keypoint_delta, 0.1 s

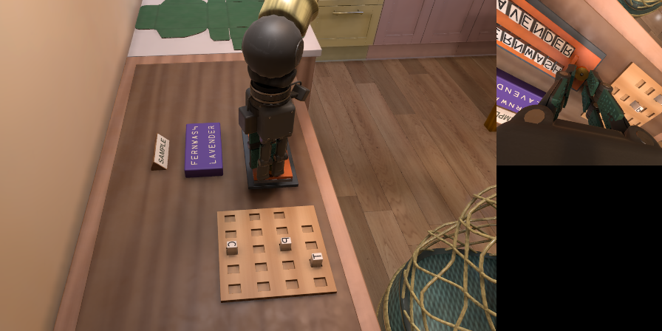R 38 496 513, 0 100 0, 39 0 -92, 23. Camera 555, 1 70 71, 100 -1 0

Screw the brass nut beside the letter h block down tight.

R501500497504500479493500524
